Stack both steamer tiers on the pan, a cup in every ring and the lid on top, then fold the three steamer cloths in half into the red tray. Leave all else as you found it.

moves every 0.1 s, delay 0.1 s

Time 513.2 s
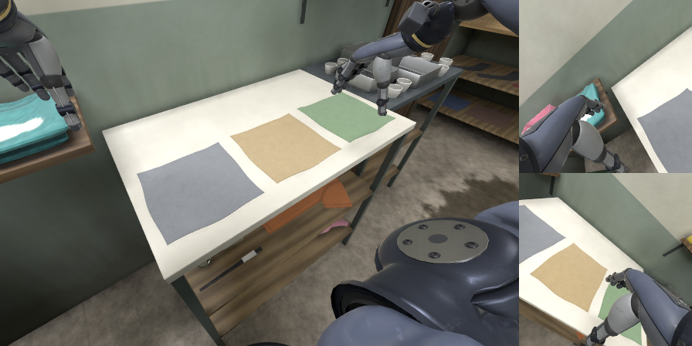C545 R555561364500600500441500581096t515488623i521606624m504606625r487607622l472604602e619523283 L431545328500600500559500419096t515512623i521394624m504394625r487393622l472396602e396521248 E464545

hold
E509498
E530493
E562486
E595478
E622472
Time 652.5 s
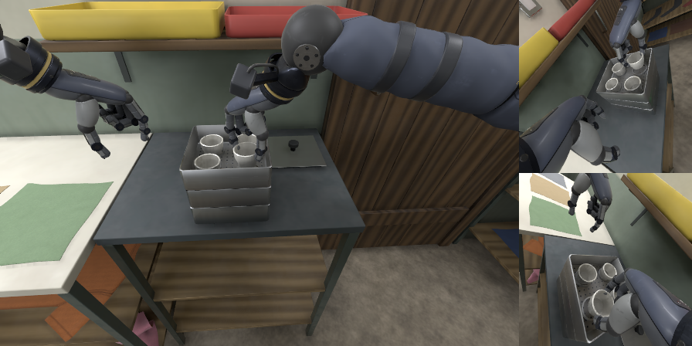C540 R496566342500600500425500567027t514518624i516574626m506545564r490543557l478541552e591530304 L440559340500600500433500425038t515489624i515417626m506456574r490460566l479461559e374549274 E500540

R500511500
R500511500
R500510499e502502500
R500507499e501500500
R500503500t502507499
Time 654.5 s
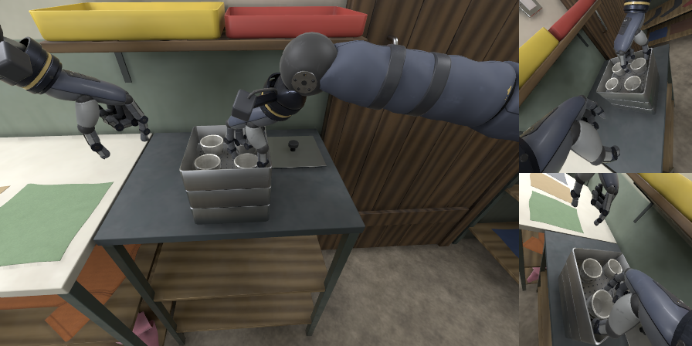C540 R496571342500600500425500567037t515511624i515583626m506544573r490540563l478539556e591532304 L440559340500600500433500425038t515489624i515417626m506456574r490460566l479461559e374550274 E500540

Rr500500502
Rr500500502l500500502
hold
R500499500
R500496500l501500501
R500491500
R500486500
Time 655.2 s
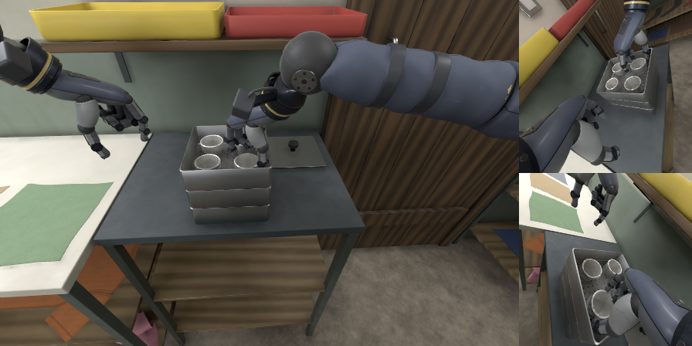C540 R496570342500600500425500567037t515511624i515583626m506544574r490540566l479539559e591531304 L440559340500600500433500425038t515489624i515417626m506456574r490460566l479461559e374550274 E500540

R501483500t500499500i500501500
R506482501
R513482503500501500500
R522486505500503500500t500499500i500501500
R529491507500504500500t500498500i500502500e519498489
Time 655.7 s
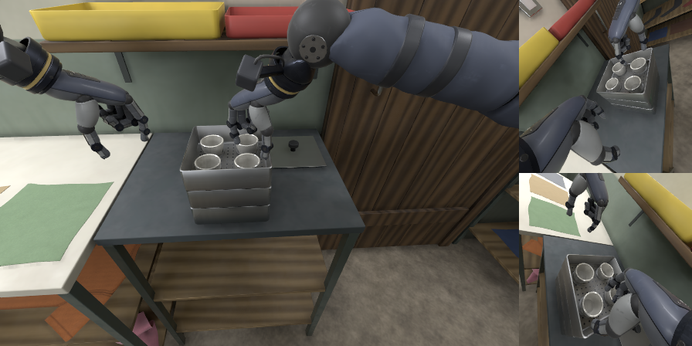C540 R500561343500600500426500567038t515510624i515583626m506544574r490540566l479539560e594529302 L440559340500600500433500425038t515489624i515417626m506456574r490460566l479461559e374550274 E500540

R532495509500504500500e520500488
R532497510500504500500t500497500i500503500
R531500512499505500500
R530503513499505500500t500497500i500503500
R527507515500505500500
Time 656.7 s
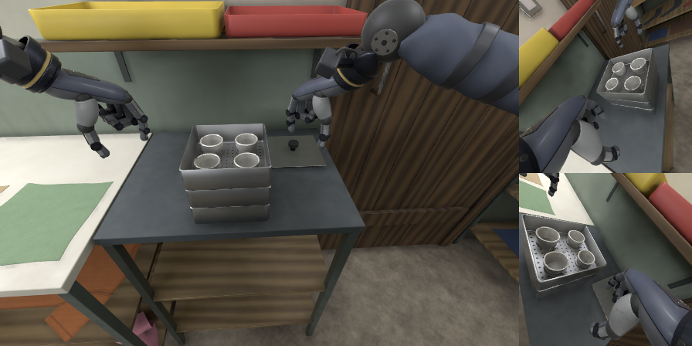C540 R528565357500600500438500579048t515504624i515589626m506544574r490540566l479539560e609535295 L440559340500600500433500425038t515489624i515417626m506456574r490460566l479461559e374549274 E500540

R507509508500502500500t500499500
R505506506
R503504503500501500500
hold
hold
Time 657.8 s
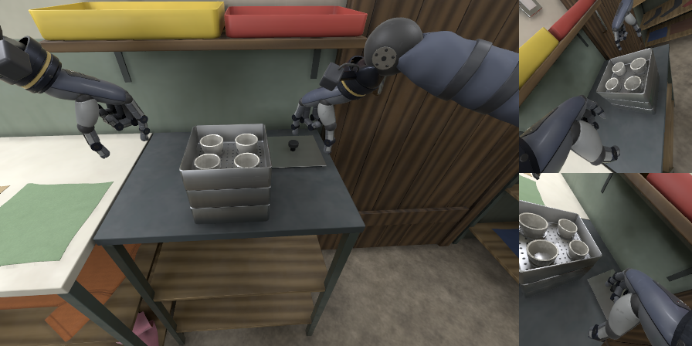C540 R531569360500600500441500580067t515495624i519599626m505553606r490540566l479539560e610536295 L440559340500600500434500425038t515489624i515417626m506456574r490460566l479461559e374549274 E500540

Ri504507499m501546520
Rt500497499m501527502
Rm501512500
hold
hold
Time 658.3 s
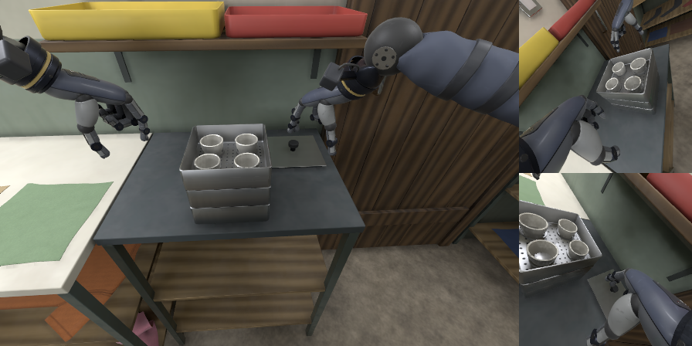C540 R531569360500600500441500580096t515488623i523606624m507606625r490540566l479539560e610536295 L440559340500600500433500425038t515489624i515417626m506456574r490460566l479461559e374549274 E500540

Rm500501500
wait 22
R500503504t500504502i500495502m500495500
R500506509500501500500t500509502i500492502m500496500
R500510513t500509501i500492501m500489500
R499512516500502500500t500510501i500492500m500489500
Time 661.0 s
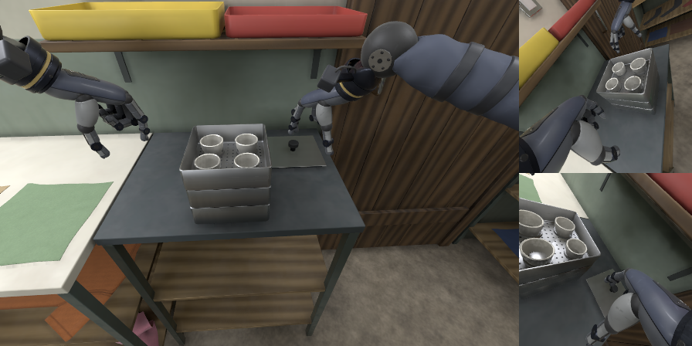C540 R531571363500600500441500581091t515494624i523598626m507601626r490540566l479539560e608538296 L440559340500600500434500425038t515489624i515417626m506456574r490460566l479461559e374549274 E500540

R499512517t500509500i501490499m500489500
R500512517500502500500i501489500m500488500
R500512518i500489500m500488500
R500512518501501500500t500503498i500488500m500488500
R499511518501501500500t500508500i500496500m500495500e491503507
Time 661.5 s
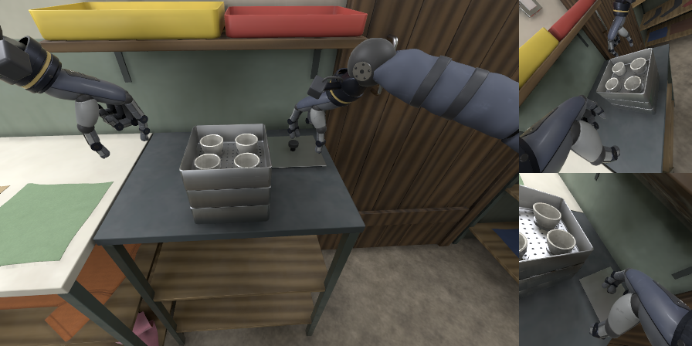C540 R531578373500600500444500583064t515504625i524583626m507582626r490540566l479539560e604541300 L440559340500600500434500425038t515489624i515417626m506456574r490460566l479461559e374549274 E500540

R499510518t500511500i500495500m500495500e490502507
R498510518500501500500t500511500i500496500m500496500
R499511519t500501500i500496500r500500499l500500499
R499509520t500501500l500499500
R499508519t500501500i500499500l500499500
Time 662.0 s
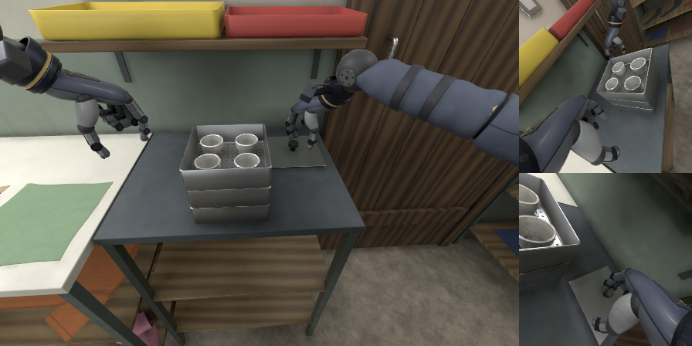C540 R530584385500600499445501583048t515514625i524577626m506576626r490540566l479539559e597544305 L440559340500600500434500425038t515489624i515417626m506456574r490460566l479461559e374550274 E500540

R499508519t500507499i500497499m500497499r500500498l500500499
R498507520t500501500i500499500m500500499r500500501l500501500
R498507520t500502500m500501500r500500501
R498508519i500501500l500500501
R499509517i500501500
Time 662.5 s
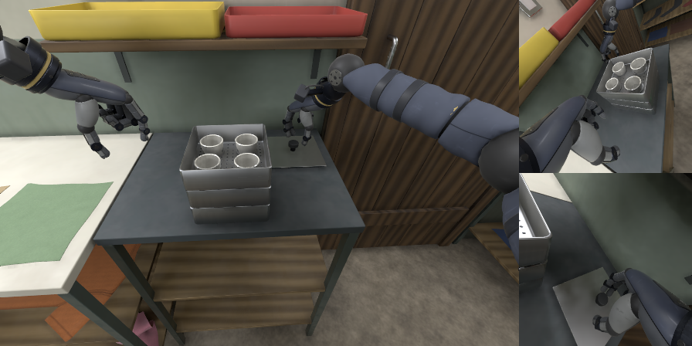C540 R529588395500600499445500583044t515517625i524575625m507576625r490540566l479539559e588548310 L440559340500600500434500425038t515489624i515417626m506456574r490460566l479461559e374549274 E500540

R500509514
R500507510
R500506507
R499503503
hold
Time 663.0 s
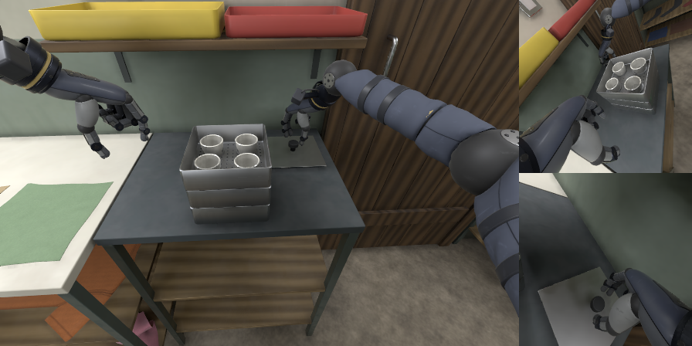C540 R529592400500600500445500583044t515518625i524576625m507576625r490540566l478539560e583550312 L440559340500600500433500425038t515489624i515417626m506456574r490460566l479461559e374549274 E500540

hold
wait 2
R500503501
R500507501
R500510501
R500510501e499501501
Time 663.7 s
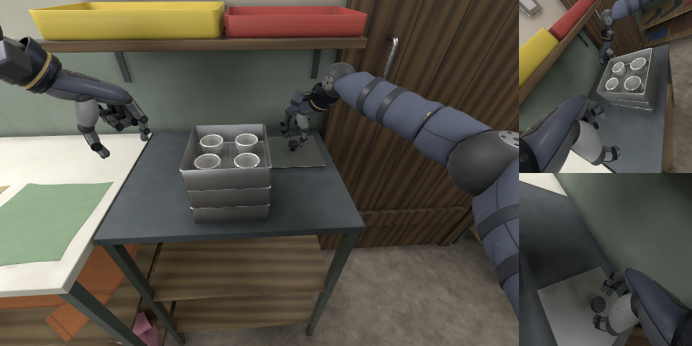C540 R529594400500600500445500583044t515518625i524576625m507576625r490540566l478539560e583552312 L440559340500600500433500425038t515489624i515417626m506456574r490460566l479461559e374550274 E500540

R500508501
R500505500
hold
R501501500
hold
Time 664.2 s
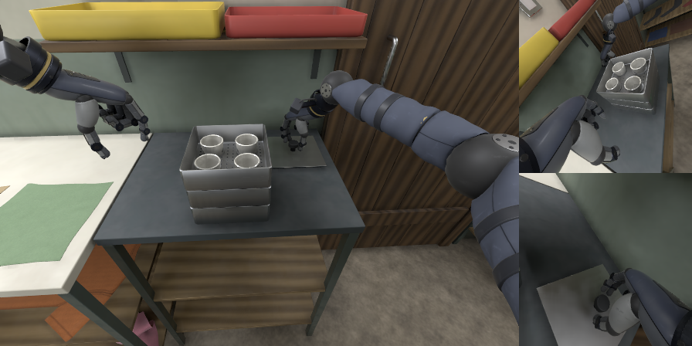C540 R529597400500600500445500583044t515518625i524576625m507576625r490540566l478539560e582552312 L440559340500600500433500425038t515489624i515417626m506456574r490460566l479461559e374550274 E500540

R500500500
Rt500505500i500496500m500496500
Ri500495500m500495500
Rt500505500i500495500m500495500
Rt500505500i500495500m500495500
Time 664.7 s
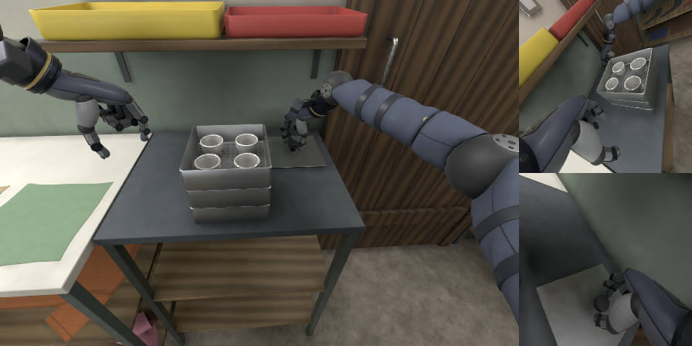C540 R529597400500600500445500584034t515522625i524571625m506571625r490540566l478539560e582552312 L440559340500600500434500425038t515489624i515417626m506456574r490460566l479461559e374550274 E500540

Rt500505500i500495500m500495500
Rt500505500i500495500m500495500
Rt500500499i500495500m500495500
Ri500499500m500495500
Rt500506499i499498499m500498499
Rt501516497i499495498m500496498r500500498l500500498
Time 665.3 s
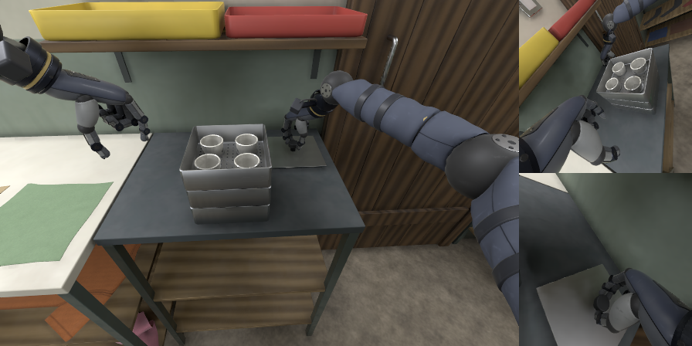C540 R529597400500600500445500584027t515524624i524566625m507565626r490540566l478539560e582552312 L440559340500600500433500425038t515489624i515417626m506456574r490460566l479461559e374550274 E500540

Rt502524494i499490497m499492496r500500497l501500497
Rt502525493i499489497m499490496
Rt502523493i498488497m499489496r500500497l501501497
Rr500500497
Rl500500498
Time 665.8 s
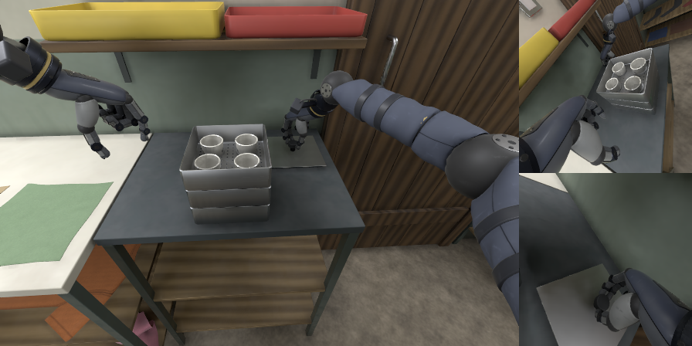C540 R529597400500600500445500584023t515528624i524566625m506565625r490540562l479540556e582552312 L440559340500600500433500425038t515489624i515417626m506456574r490460566l479461559e374550274 E500540

Rr500500497l500500498
hold
Rr500500497l500501498
R500497500
R501494499
R502490498r500501498l500501498
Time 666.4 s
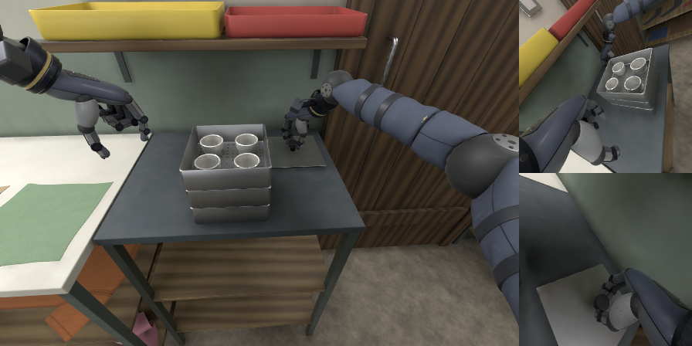C540 R529597400500600500445500583023t515528624i524566625m506565625r491540558l479541553e583552312 L440559340500600500433500425038t515489624i515417626m506456574r490460566l479461559e374550273 E500540

R503487496
R504486492
R504487487r499502499
R505490481
R505492478
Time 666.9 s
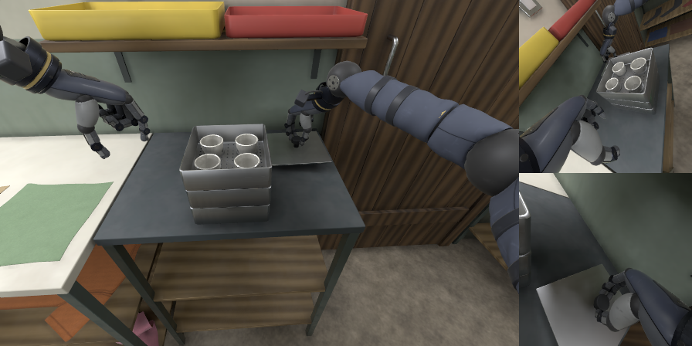C540 R531591394500600500445500584023t515528624i524566625m506565625r490542556l478541551e590549309 L440559340500600500433500425038t515489624i515417626m506456574r490460566l479461559e374550273 E500540

R505492476
R503492475e522491487
R503490475
R502488476
R501487476
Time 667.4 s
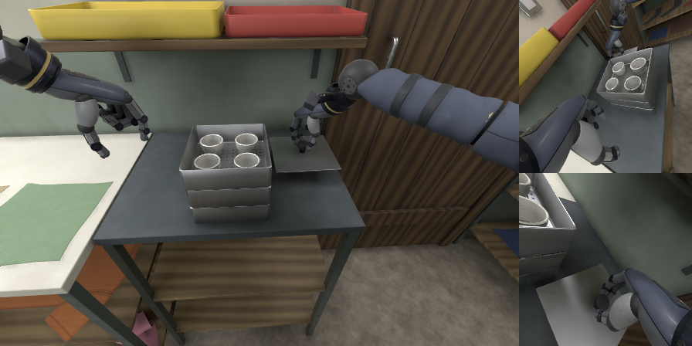C540 R533586380500600500445500584023t515528624i524566625m506565625r490542556l478541551e601545303 L440559340500600500433500425038t515489624i515417626m506456574r490460566l479461559e374549274 E500540

R501485477
R502484478
R501483479
R501482479t501522493r500501500
R501481480
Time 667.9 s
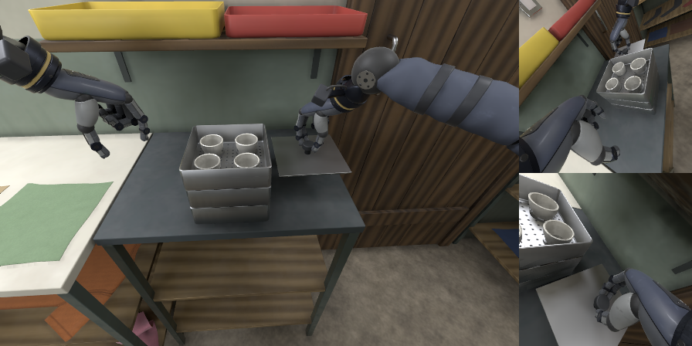C540 R534578369500600500445500584023t515528624i524566625m506565625r490543556l478541551e608541297 L440559340500600500433500425038t515489624i515417626m506456574r490460566l479461559e374549274 E500540

R501480482e507488491
R501479484
R500477486
R499477488
R499478490
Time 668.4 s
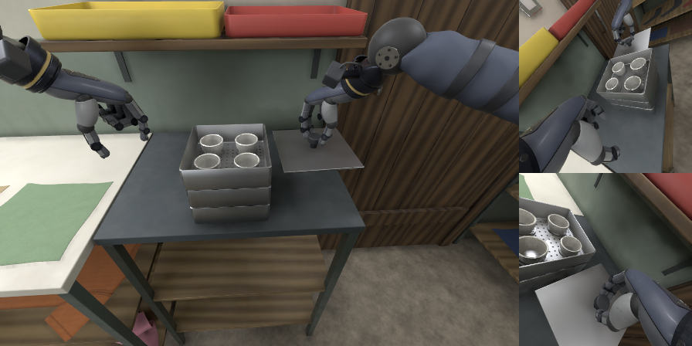C540 R534567361500600500445500584023t514528624i524566625m506565625r490543556l478541551e610535293 L440559340500600500433500425038t515489624i515417626m506456574r490460566l479461559e374549274 E500540

R499479492
R498481493
R498483494
R498485496
R499486497
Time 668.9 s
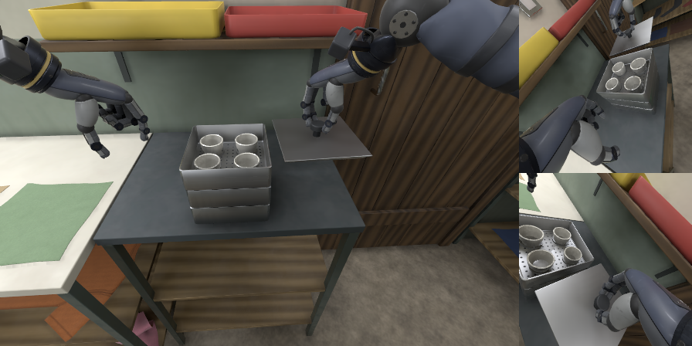C540 R533556357500600500445500584023t514528624i524566625m506565625r490543556l478541551e610531293 L440559340500600500433500425038t515489624i515417626m506456574r490460566l479461559e374549274 E500540

R499488498
R499490498
hold
hold
R500499500
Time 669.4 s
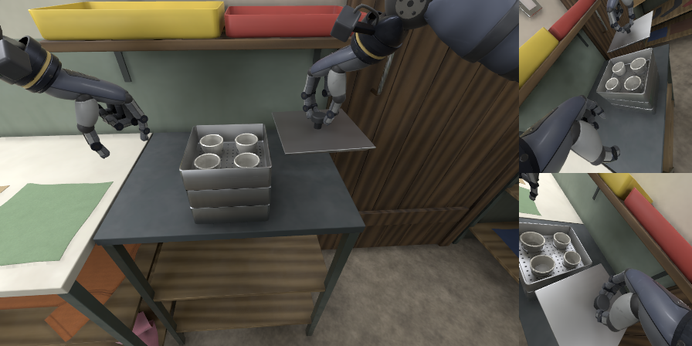C540 R533553357500600500445500584023t514528624i524566625m506565625r490543556l478541551e609530293 L440559340500600500433500425038t515489624i515417626m506456574r490460566l479461559e374549274 E500540

hold
R499499499
R495498499e498496500
R491498498e496494501
R487497498500501501500
R484497497501502501500
R479497497
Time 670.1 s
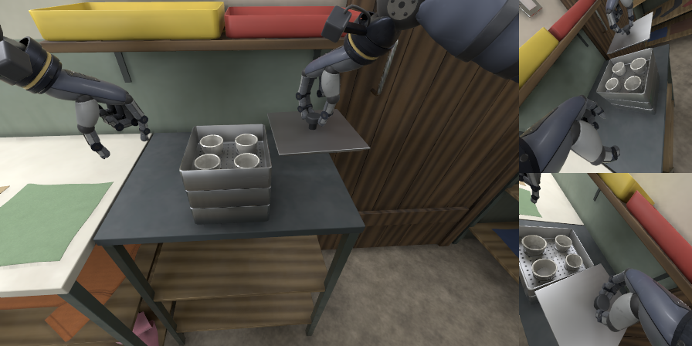C540 R528553356499600500446500584023t514528624i524566625m506565625r490543556l478541551e606528294 L440559340500600500434500425038t515489624i515417626m506456574r490460566l479461559e374550274 E500540

R476497496500501501500
R474497496500502501500
R473497496
R473498496e481491507
R473498496e481491506
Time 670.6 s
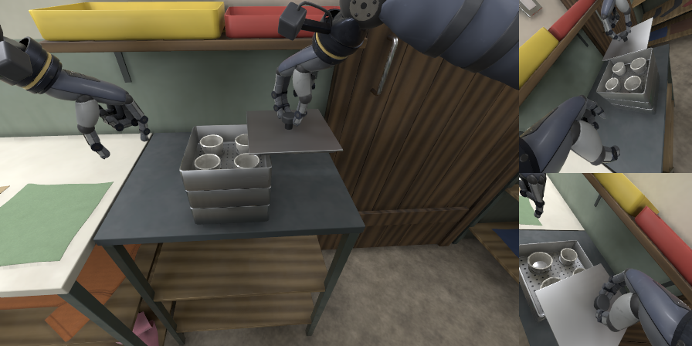C540 R514552354498600500448499585023t514528624i524566625m506565625r490543556l478541551e597524298 L440559340500600500434500425038t515489624i515417626m506456574r490460566l479461559e374550274 E500540

R472498496e480493507
R472499496e480494507
R473500497t503522493i498487496
R474500497
R476500497
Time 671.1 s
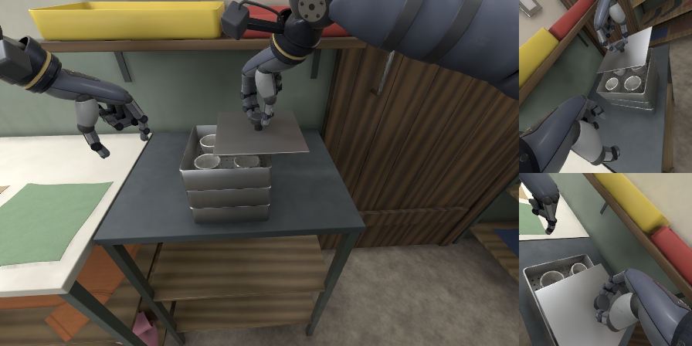C540 R499552353499600500448499585023t514528624i524566625m506565625r490543556l478541551e585521303 L440559340500600500433500425038t515489624i515417626m506456574r490460566l479461559e374549274 E500540

R479500497
R482500498
R484500498
R487502498
R491504499
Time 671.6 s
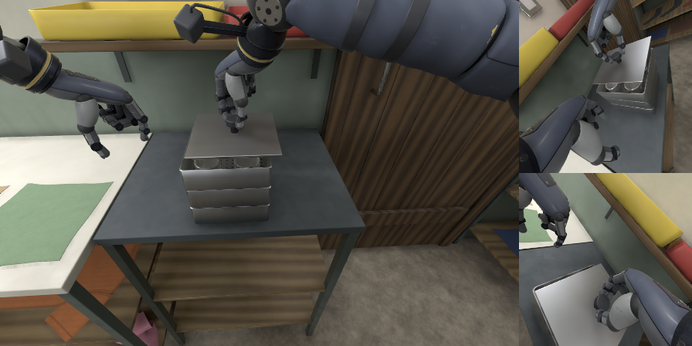C540 R488553351499600500448499585023t514528624i523566625m506565625r490543556l478541551e577521305 L440559340500600500433500425038t515489624i515417626m506456574r490460566l479461559e374549274 E500540

R495504500
R497503499
hold
hold
hold
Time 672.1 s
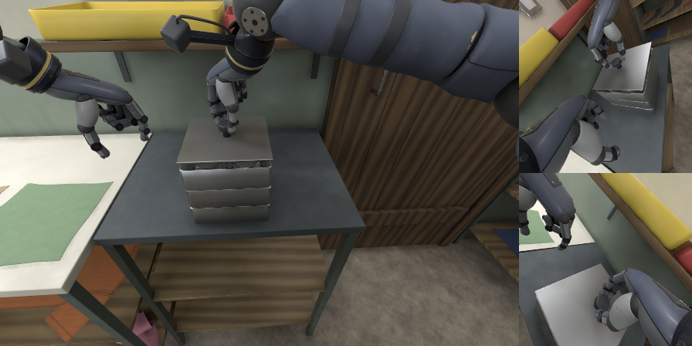C540 R486555351498600500448499585023t514528624i523566625m506565625r490543556l478541551e576521305 L440559340500600500433500425038t515489624i515417626m506456574r490460566l479461559e374549274 E500540

hold
hold
hold
hold
R501501500e501497498
R501503500
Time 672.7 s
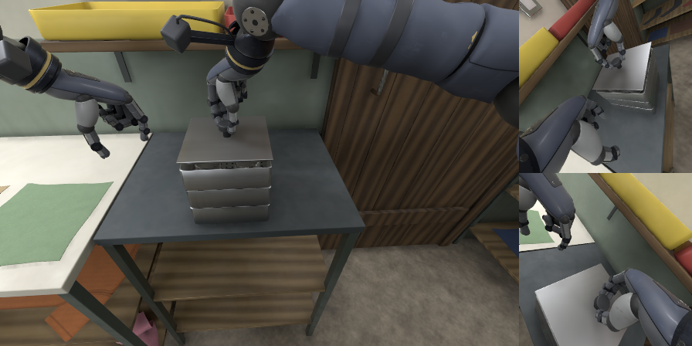C540 R486555351498600500448499585023t514528624i523566625m506565625r490543556l478541551e576521305 L440559340500600500434500425038t515489624i515417626m506456574r490460566l479461559e374550274 E500540

R500503500
R500505500
R500505499
R500504499
R500504499t504522493
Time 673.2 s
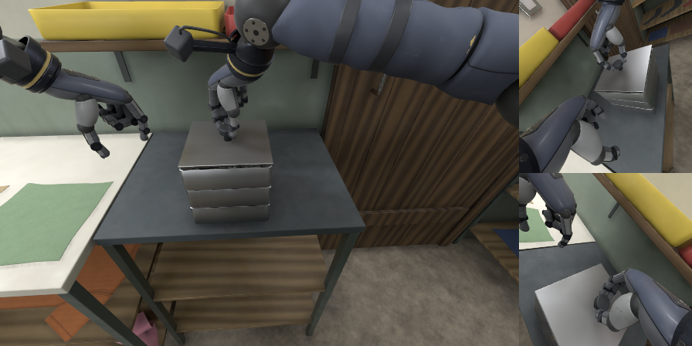C540 R486558351498600500448499585023t514528624i523566625m506565625r490543556l478541551e576521305 L440559340500600500434500425038t515489624i515417626m506456574r490460566l479461559e374549274 E500540

R500503500
R500501500
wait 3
R500501499t502517495i499490497m500493497
Rt501506499i500497499m500497499
Rt500499500i500501500m500501500
Rt500498500i500502500m500502500
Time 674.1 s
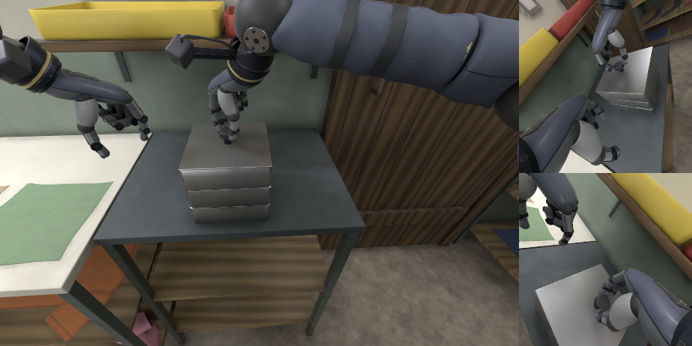C540 R486559351498600501448499585026t514526625i524568626m505566625r490543556l478541551e577522306 L440559340500600500433500425038t515489624i515417626m506456574r490460566l479461559e374549274 E500540

Rt500497500i499503500m500503500
R500500500t500496500i499504500m500504500
Rt500490500i500510500m500511500r500498503l500500503
Ri500508500r500499503l500499503
Rt501494500m501507500r500498507l501498506
Ri500501500r500500504l500499504
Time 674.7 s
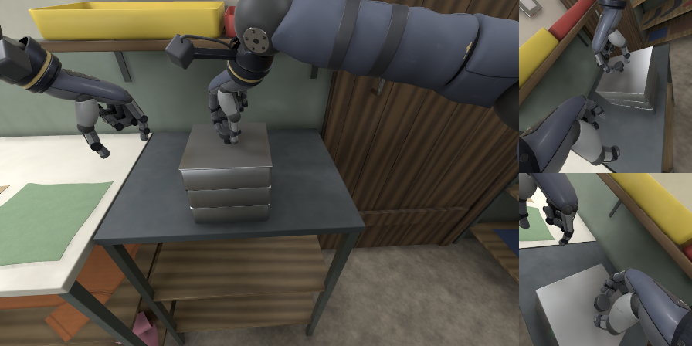C540 R486559351498600500448499585046t514517625i523577626m505577625r490542559l478541553e577522306 L440559340500600500434500425038t515489624i515417626m506456574r490460566l479461559e374549274 E500540

Rm501500500r500500504l500500503
Rr500500502l500500502
Rr500500502
hold
Rr500500502l501500501
Rr500499501
Rr500499501
Rl500499501
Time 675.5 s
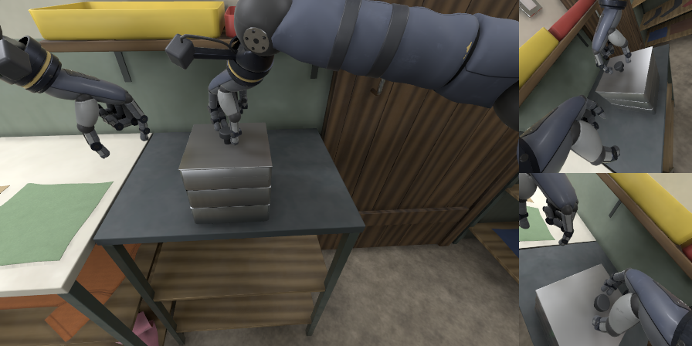C540 R486559351498600501448499585047t515516625i523578626m507578625r490540566l479539559e577522306 L440559340500600500433500425038t515489624i515417626m506456574r490460566l479461559e374549274 E500540

R500496500 L502498499500499500500
R500491500 L504496499500498500500
R500485499 L506494499500496500500
R501481499500501500500 L508492499500495500500
R506479498 L513488499500492500500
R512480497500502500500t500499500i500501500m500501500 L517485500500488500500e509486511
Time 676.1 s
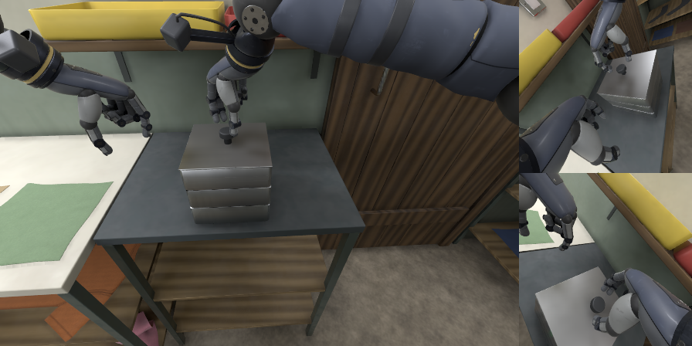C540 R487551351498600500449499586047t515516625i523578626m507578625r490540566l479539560e576519304 L444555339500600500441500419038t515489624i515417626m506456574r490460566l479461559e377547277 E500540

R522484495500504499500 L519486501500488500500e510484511
R530488492500505499500t500498500i500502500m500502500 L518487500500489500500e511486512
R533492491499506499500 L515490500500489500500
R534494491499506499500t500498500i500502500m500502500 L514491501500490500500
R534497492500506500500e527498486 L514493501500491500500
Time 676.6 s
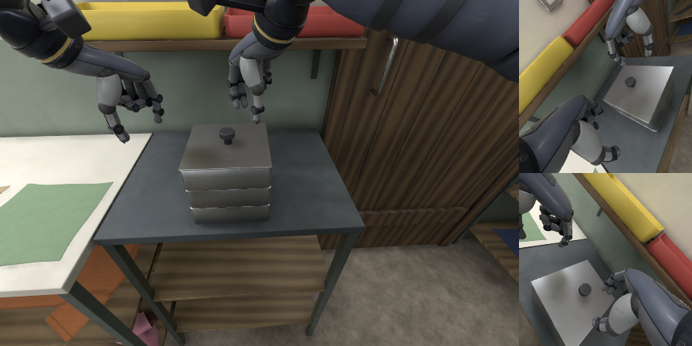C540 R503545347500600500457500590051t515514625i524580626m507580625r490540566l479539560e588517299 L453549340501600500459500409038t515489624i515417626m506456574r490460566l479461559e382540283 E500540

R535499492500506500500t500498500i500502500e527498485 L515494500500492500500
R534499491500506499500 L515495499500493501500
R533500491499506499500t500498500m500501500 L513496500500493501500
R532500492499506500500i500501500 L512497500500493500500
R529500493500505500500m500502500 L510497500500494500500
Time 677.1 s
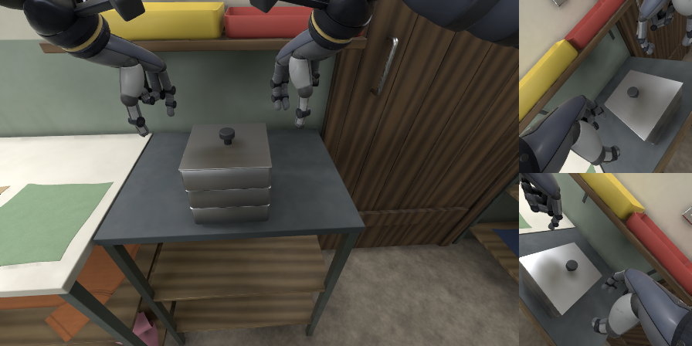C540 R519545343500600500467500594055t515512625i524581626m507581625r490540566l479539560e603518291 L460546340500600500472500404038t515489624i515417626m506456574r490460566l479461559e388535288 E500540

R526500493500505500500m500501500 L509497500501496500500
R522499494500504500500t500499500i500501500 L508498500500497500500
R518500495500503499500 L505499500500498500500
R516500497499503499500e510500490 L504500500500498500500
R512500497 L503500500
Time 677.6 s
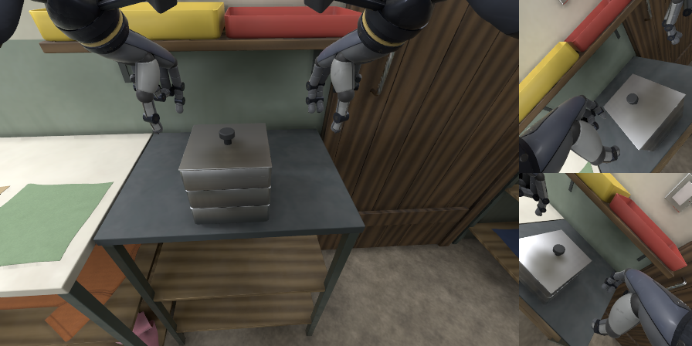C540 R533545339500600500475500597057t515511625i524583626m507582625r490540566l479539560e611520285 L464545340500600500479500402038t515489624i515417626m506456574r490460566l479461559e391533290 E500540

R509499497500502500500 L503499500500499500500
hold
R501500500 L500500500
hold
hold
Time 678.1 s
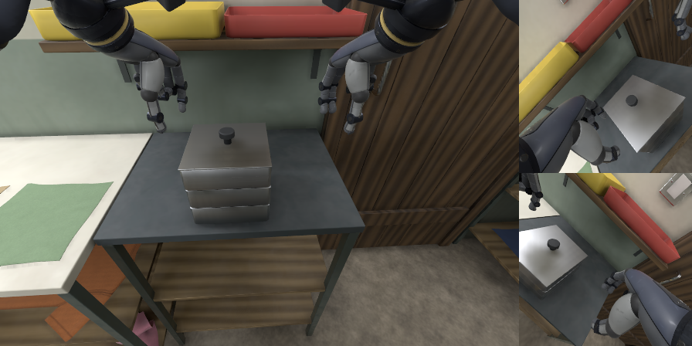C540 R535545339500600500477500597057t515511625i524583626m507582625r490540566l479539560e612520283 L465545340500600500480500402038t515489624i515417626m506456574r490460566l479461559e392533291 E500540

hold
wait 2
R500500500
Re501498500 Le498497499
L500501500
Re502496500 Le498497499
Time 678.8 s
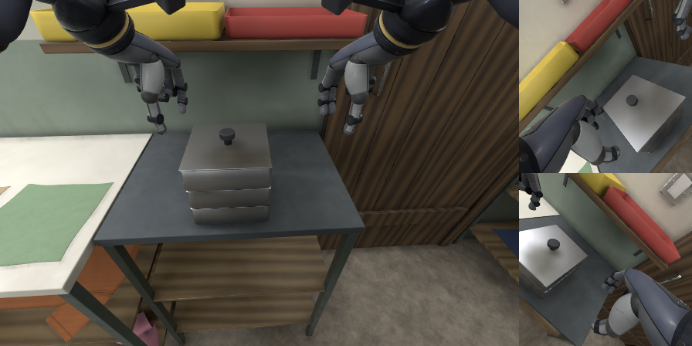C540 R535546339500600500477500597057t515511625i524583626m507582625r490540566l479539560e613520284 L465547340500600500480500402038t515489624i515417626m506456574r490460566l479461559e392533291 E500540

Re502495500 Le497496499
Re502494500 Le497495499
R500501500e503494501 Le497495499
Re503493501 Le497494500
Re503492501 Le497493499
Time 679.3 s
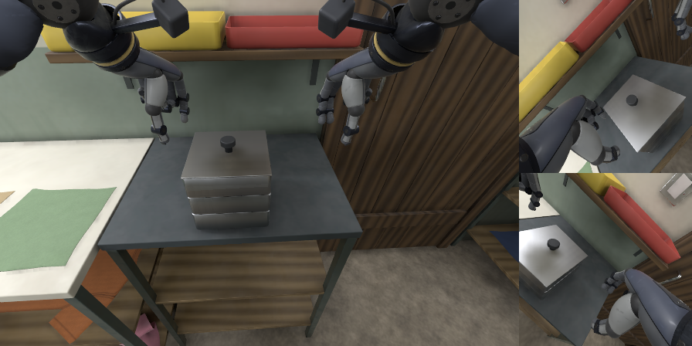C540 R535552339500600500477500597057t515511625i524583626m507582625r490540566l479539560e614523284 L465553340500600500480500402038t515489624i515417626m506456574r490460566l479461559e390536290 E500540

Re503492501 Le496493499
Re503491501 Le496492499
Re503490500 Le496491499
Re503489501 Le496491499
Re503489501 Le496491499
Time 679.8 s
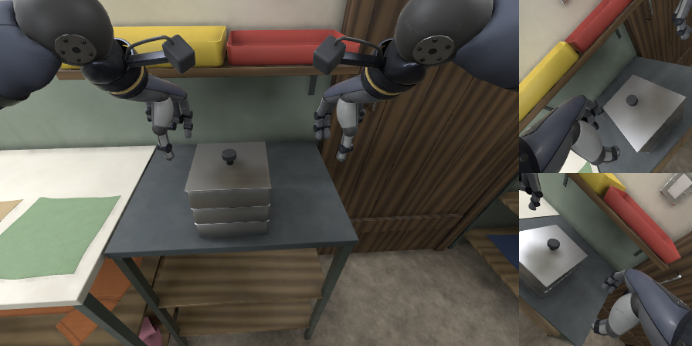C540 R535560339500600500477500597057t515511625i524583626m507582625r490540566l479539560e615526284 L465561340500600500480500402038t515489624i515417626m506456574r490460566l479461559e388540290 E500540

Re503489501 Le496490499
Re503489501 Le496490499
Re503488501 Le496489499
Re503488502 Le497489499
Re502488502 Le497489499
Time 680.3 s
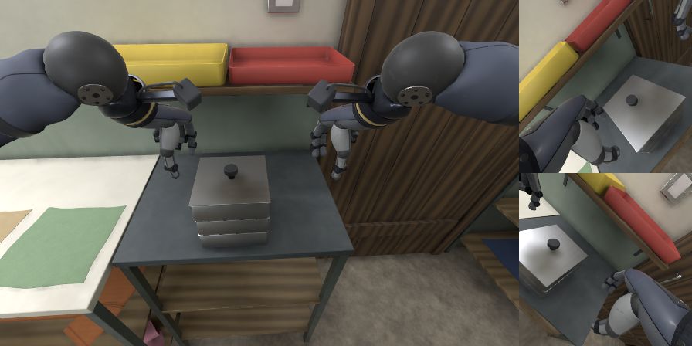C540 R535573339500600500477500597057t515511625i524583626m507582625r490540566l479539560e617532285 L465573340500600500480500402038t515489624i515417626m506456574r490460566l479461559e386546289 E500540

Re502488502 Le497489498
Re502489502 Le497489498
Re502489502 Le497490499
Re502488502 Le498489499
Re501487502 Le498488499
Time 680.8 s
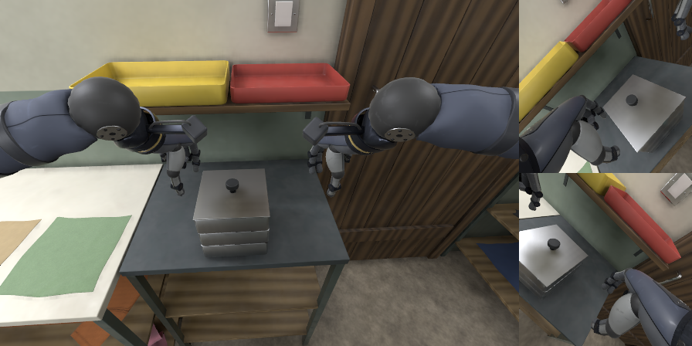C540 R535583339500600500477500597057t515511625i524583626m507582625r490540566l479539560e618535286 L465583340500600500480500402038t515489624i515417626m506456574r490460566l479461559e385550288 E500540

Re501488502 Le498489499
Re501489502 Le498490499
Re501489502 Le498489499
Re501489502 Le498489499
Re501489502 Le498489499
